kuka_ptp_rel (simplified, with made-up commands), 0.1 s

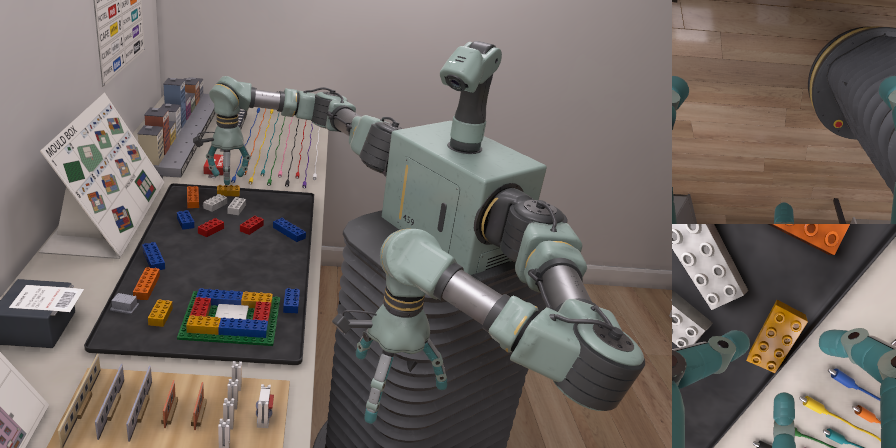R joints 110 109 -101 85 -137 120 -126, 202 -710 62, 0 1 -100, -48 -88 -1, 59, tips 0 -37 147, 33 19 147, -33 19 147. L joints 92 58 -78 129 -124 124 -61, 372 256 133, 0 0 -100, 0 -100 0, 142, tips 0 82 147, 71 -41 147, -71 -41 147. Torso joints 259. Base. Camera 926 828 843, -52 -71 -48, -83 55 8

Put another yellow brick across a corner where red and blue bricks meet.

R: PTP_REL {A1 -0.09, A2 -0.01, A3 0.03, A4 -0.02, A5 0.08, A6 -0.08, A7 0.03}
R: GRIP(59.9)
